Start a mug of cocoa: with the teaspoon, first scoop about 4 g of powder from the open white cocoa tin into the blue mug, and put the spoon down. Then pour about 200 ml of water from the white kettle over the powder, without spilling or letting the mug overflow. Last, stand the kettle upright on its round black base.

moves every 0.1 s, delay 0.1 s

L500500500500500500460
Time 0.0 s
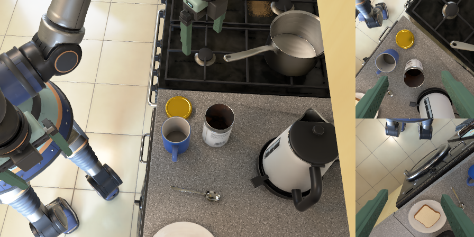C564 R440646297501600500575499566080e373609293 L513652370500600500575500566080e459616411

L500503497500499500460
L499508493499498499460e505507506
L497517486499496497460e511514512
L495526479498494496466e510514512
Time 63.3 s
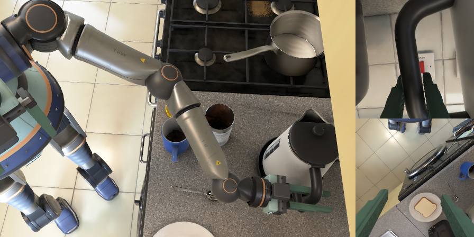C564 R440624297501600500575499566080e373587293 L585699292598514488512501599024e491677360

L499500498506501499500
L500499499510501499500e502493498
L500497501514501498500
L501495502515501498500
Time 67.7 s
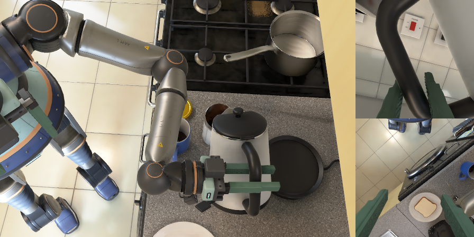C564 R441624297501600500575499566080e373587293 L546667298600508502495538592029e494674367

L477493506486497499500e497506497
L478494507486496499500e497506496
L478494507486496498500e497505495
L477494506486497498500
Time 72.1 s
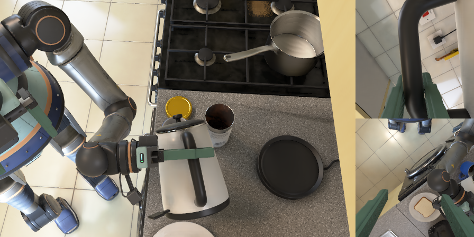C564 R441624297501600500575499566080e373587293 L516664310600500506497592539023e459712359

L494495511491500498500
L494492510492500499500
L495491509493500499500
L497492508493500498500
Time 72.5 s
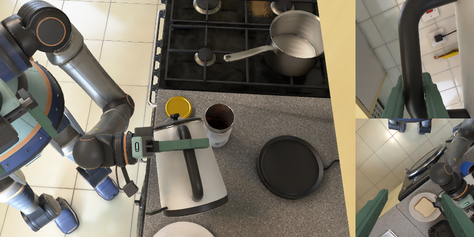C564 R441624297501600500575499566080e373587293 L514663315600498506500596529023e457714362

L498494505
L499495503497500499500
L499496502497500500500
L498496502496500500500
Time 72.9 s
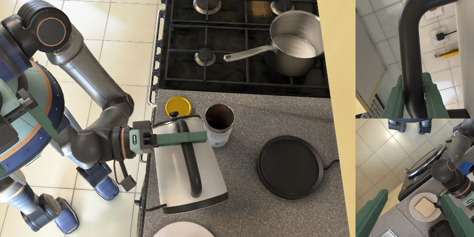C564 R441624297501600500575499566080e373587293 L513662317600497506502597524023e457715363

hold
L498496501497500500500
L499496502497500500500
L499496502497500499500
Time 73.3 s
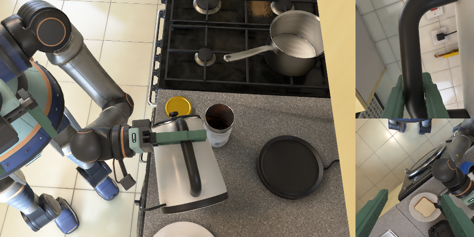C564 R441624297501600500575499566080e373587293 L513661317600497506502598522023e457715363

L499497502497500499500
L499497502
L499496502497500500500
L498496502
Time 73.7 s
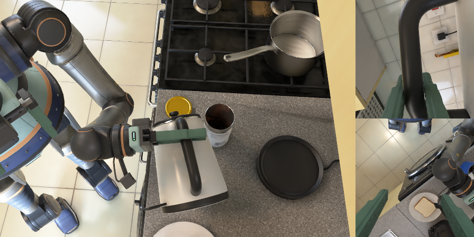C564 R441624297501600500575499566080e373587293 L513661318600496506502598521023e457715363

L498496502497500500500
L499496502497500500500
L499496502496500499500
L499496502
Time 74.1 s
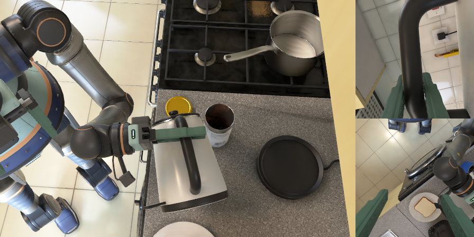C564 R441624297501600500575499566080e373587293 L513661319600496507502598519023e457715363

L498497503
L498496503497500500500
hold
hold
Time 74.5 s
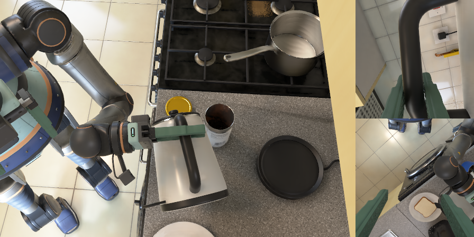C564 R441624297501600500575499566080e373587293 L513660320600496506503598518023e456715364

hold
hold
hold
hold
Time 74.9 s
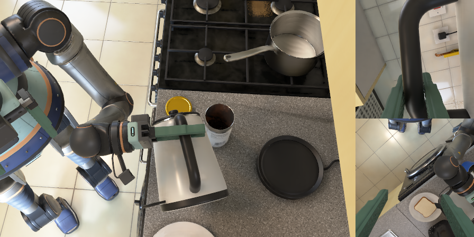C564 R441624297501600500575499566080e373587293 L513660320600496506503598518023e456715364

hold
hold
hold
hold
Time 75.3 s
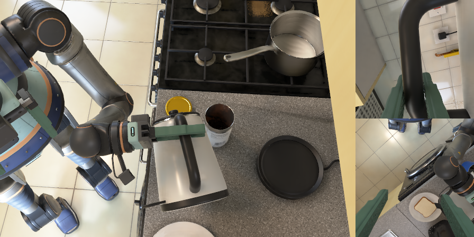C564 R441624297501600500575499566080e373587293 L513660320600496506503598518023e456715364

hold
L499497501497500500500
L499496502
L499496503496500499500
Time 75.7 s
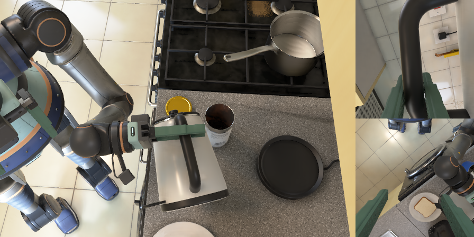C564 R441624297501600500575499566080e373587293 L513660320600496506503598517023e456715364

L499496503
L498497503
L498497502497500500500
hold
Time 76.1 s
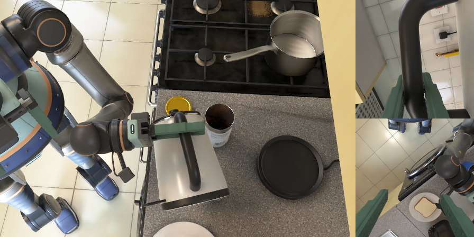C564 R441624297501600500575499566080e373587293 L513660321600495507504599516023e456715365

hold
hold
hold
hold
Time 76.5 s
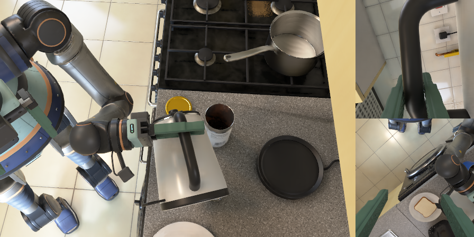C564 R441624297501600500575499566080e373587293 L512660321600495506504599515023e456715365

hold
hold
L499497501
L499496502497500500500
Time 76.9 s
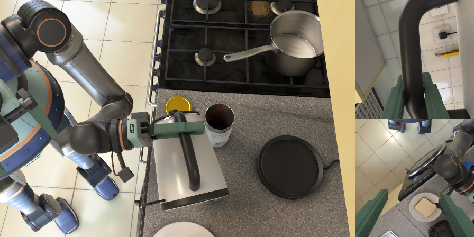C564 R441624297501600500575499566080e373587293 L512660321600495506504599515023e456715365

L499496503496500500500
L498496503496500499500
L498496503496500499500
L498496503
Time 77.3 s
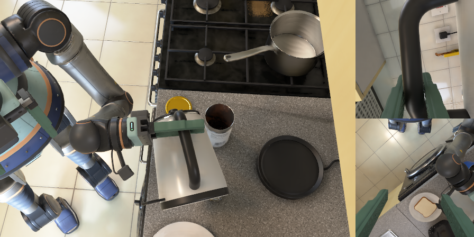C564 R441624297501600500575499566080e373587293 L512659322600495507504599513023e456716365

L499496503496500500500
L499497503496500499500
L498496503496500499500
hold
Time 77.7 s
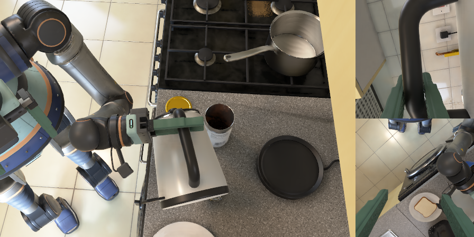C564 R441624297501600500575499566080e373587293 L512659323600494507505599511023e456716366

hold
hold
hold
hold
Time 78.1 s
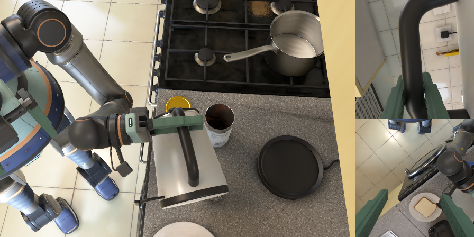C564 R441624297501600500575499566080e373587293 L512658323600494507505599510023e456716366

hold
hold
hold
hold
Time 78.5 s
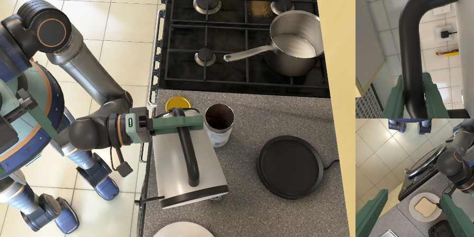C564 R441624297501600500575499566080e373587293 L512658323600494507505599510023e456716366

L499498500
L500499497499500500500
L501500494501500501500e504499496
L502502491503500502500
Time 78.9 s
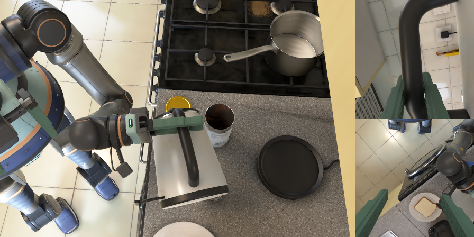C564 R441624297501600500575499566080e373587293 L512659323600494507505599511023e456716365

L503503488505500502500
L503505485507500502500
L504507483509500503500
L508506479513500504500
